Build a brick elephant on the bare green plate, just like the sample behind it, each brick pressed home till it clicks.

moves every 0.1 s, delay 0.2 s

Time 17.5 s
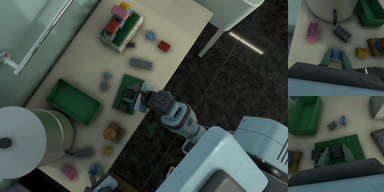C585 R478749275434572522532500595040e565752224 L445751196454572552574500567031e450691096

R505480513500494501505 L501473504500499500500
R509483526500490502500 L505467512500497500500
R513489536500486502500 L509464519500496500500e490484527
R515494543501482503500 L511461524500495500500
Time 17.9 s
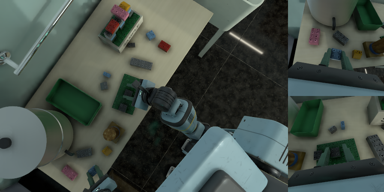C585 R480741279432571518526500597045e562751233 L445741197453572552574500568031e448687098

R517496546501481504500 L511459526500495500500
R518498545500481504500 L512459527500494500500
R518499545500481504500 L512459528500494500500e495477545
R518500546500481504500 L513460529500494500500e499475548
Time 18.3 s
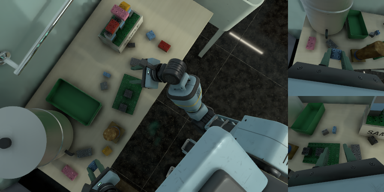C585 R486739297427568500500500600045e564749253 L450724208449571548569500573031e444679114

R518501545499481504500e517480553 L514463531500493500500e502477548
R518503545499481503500e523475555 L516471535500492500500
R518505545499481503500e524469554 L518481540500492500500
R517506541499483503500e514468545 L519492544500491500500
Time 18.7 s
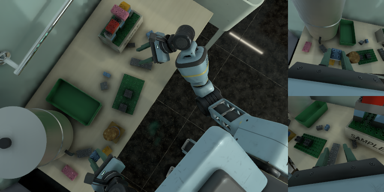C585 R494740317426564478472500596045e571741276 L455708221445572543561500579031e444670135

R516507535499486503500 L520500545500490500500
R512508527499489502500 L520508544500491500500
R509508521499491501500 L519515542500492500500
R506507513500494501500 L515527534500493500500
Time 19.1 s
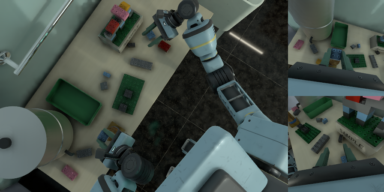C585 R501742335431559458448500585045e573727292 L465706242439572533548500588031e453669161

R504506507 L512538526501494500500
R501504502500499500500 L509544520501496500500
R500502501 L507546517500497500500
L506543515500497500500
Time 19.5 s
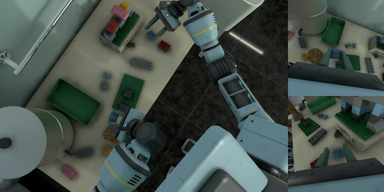C585 R503745339433558454443499582045e572723296 L470718253436572528540500592031e463677175

L506538512
L505529509500498500500
L503522507
L502515505
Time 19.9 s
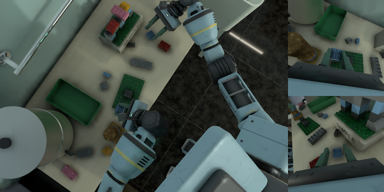C585 R503745339433558454443500582045e572722296 L472735259435572525536500593031e469686180

L501509502
L500505501
L500503500
hold
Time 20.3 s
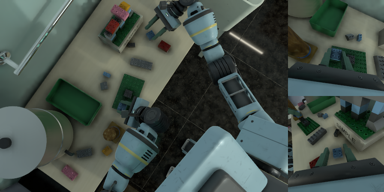C585 R503745339433559454443500582045e572722296 L473741261435572524535500594031e471689182

hold
hold
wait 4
L500503500500498500500
L500506499500497499500e503499503
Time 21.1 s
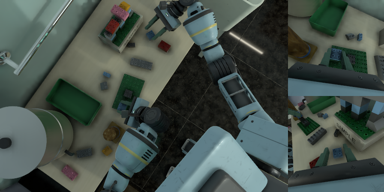C585 R503745339433559454443500582045e572722296 L473742261435572524535500594031e471689182

L501507499e502500502
L501504500
L501505500
L500506500
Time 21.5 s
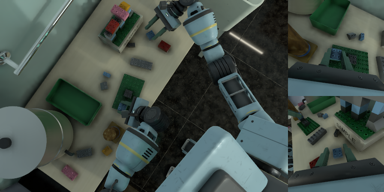C585 R503745339433559454443500582045e572722296 L473744261435572523533500595031e472689182

L500509499500500499500
L500511499499500498500
L500509499
hold
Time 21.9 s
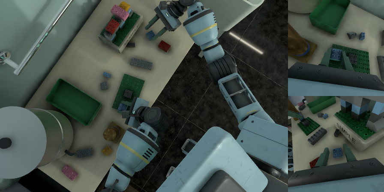C585 R503745339433559454443499582045e572722296 L473745261434572523533499594031e472690182

hold
R498505501
R498508500
R498512500
R499514501 L500508499
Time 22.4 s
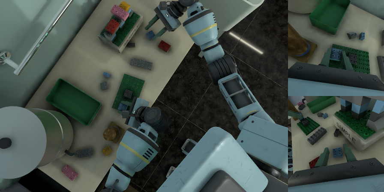C585 R502746339433558454443500582045e572723295 L473745261434572523533499594031e472690182

R499512501 L500505499499500499500
R499508500 L500501500
L500500500
L500500500500500500500
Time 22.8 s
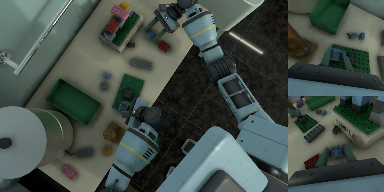C585 R502751339433558454443500582045e572723295 L473745261435572523533499594031e472690182

hold
R500500500500500499460 L500500500500500500510
R500500500500500499460 L500500500500500500509
R500500500500500500460
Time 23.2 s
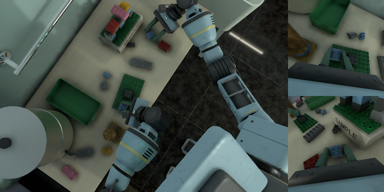C585 R502751339434559454443500582043e572723295 L473745261435572523533499594033e472690182

R500500500500500500469
R500499500 L500499500
R500494500 L500494500
R500487500 L500487500
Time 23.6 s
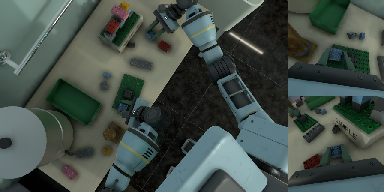C585 R502751339434559454443500582031e572723295 L473745261434572523533499594040e472690182

R499479497500502501500 L499479498
R497476491499504501500 L497472496
R491481480499508500500 L494466493500501501500
R486487470500512500500 L492462490500502501500
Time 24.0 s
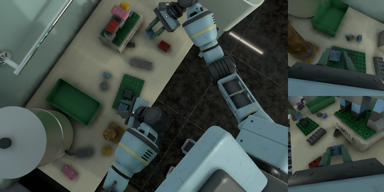C585 R502744337432559456445500584031e573725294 L473736260434572523533499594040e470686181

R483491461500516500500 L489457487500502501500e483466486
R482492456499518500500 L487454485500502501500e484459485
R482494453499519500500 L483454481501503502500e482465479
R482495454500519501500 L479460476501504502500e478474470
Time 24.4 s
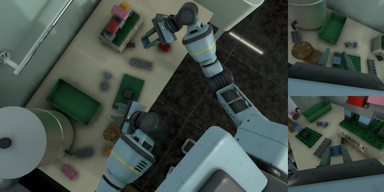C585 R495739321424559472466500594031e574739279 L468718255434571525536500593040e463672176

R481497453500519501500 L473470469501504503500
R480499453500519500500 L469481463501505503500
R481500454500519500500 L467489461502506504500
R482502454500519500500e488512441 L466492460502506504500
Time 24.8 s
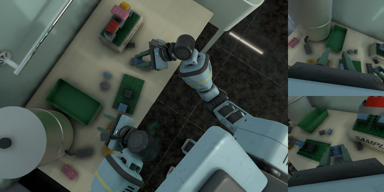C585 R487738301419559495494500600031e573750259 L458705242433568531542500591040e453664160

R484504457500518500500e482507433 L466494460502506504500
R486505462500516500500e485502436 L465493459502506503500
R489505470500513500500e493500451 L467494461502506503500
R492506477500510500500e502500469 L470493465502505503500
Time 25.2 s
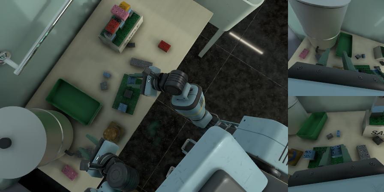C585 R481739283421559516520501598031e568753232 L443702224433563540550499586040e445663134

R495506485500507500500e505501484 L476495471501504503500
R497505491500504500500 L480495477501504503500
R498504495 L486497483
R499503498 L491498489
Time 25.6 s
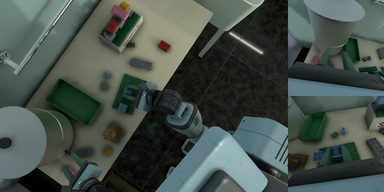C585 R478741276423559525532501595031e569753223 L432699211433559546557500582040e444664113

R500502500 L496499495500501500500
L498500499
hold
hold
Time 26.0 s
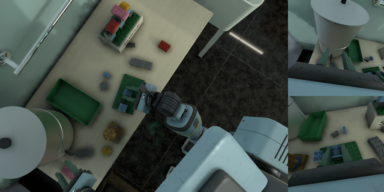C585 R478741275423559525532501595031e569753222 L430699208434558547558500582040e445665108

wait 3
R500503500501501500500
R500506500501501499500
R500506500
R500504500
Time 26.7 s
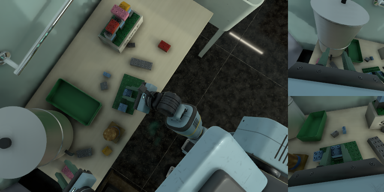C585 R478742275423559526532500595031e570753221 L430699208434558547558500582040e445665108

R501505500
R501507500500500499500
R501511501499500498500
R502514501499500497500
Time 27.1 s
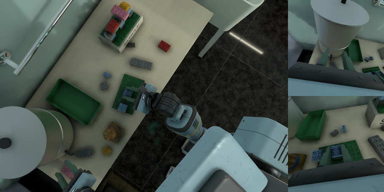C585 R478743275423558527532500595031e570753221 L430699208434558547558500582040e445665108

hold
hold
hold
hold
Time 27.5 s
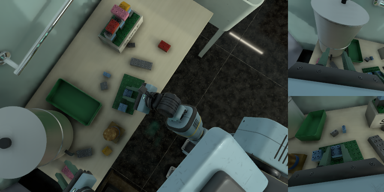C585 R478743275423558527532500595031e570753221 L430699208434558547558500582040e445665108

hold
R501507500500500498500
R501501500
R501499500
R500497500500500500500
R500499500
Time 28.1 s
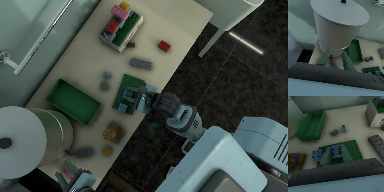C585 R478743275424559527532499595031e570753220 L430699208434558547558500582040e445665108

R500502500e504501503
R501505500
R501507500500500499500
R501509500499500498500
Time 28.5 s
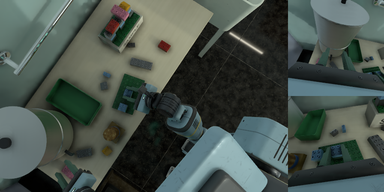C585 R478744275423558527532499595031e571754221 L430699208434558547558500582040e445665108

R501511500
R502510500499500498500
hold
hold
R501505500
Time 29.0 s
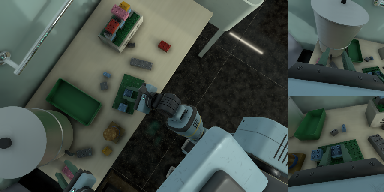C585 R478744275423558527532499595031e571754221 L430699208434558547558500582040e445665108

R500502500500500499510
R500501500
hold
hold
R500499500
